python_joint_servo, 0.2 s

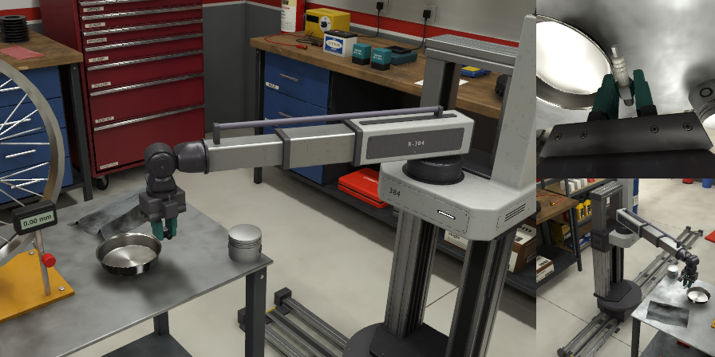R joints 24 160 160 0 -90 71, 709 -288 68, 0 0 -100, -100 8 0, 23. Torso joints 581. Base. Camera 1321 762 775, -60 -67 -43, -75 66 3
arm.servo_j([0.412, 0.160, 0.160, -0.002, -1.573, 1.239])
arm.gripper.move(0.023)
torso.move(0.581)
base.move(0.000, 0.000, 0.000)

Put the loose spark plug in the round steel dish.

arm.servo_j([0.388, 0.185, 0.185, -0.001, -1.569, 1.263])
arm.gripper.move(0.010)
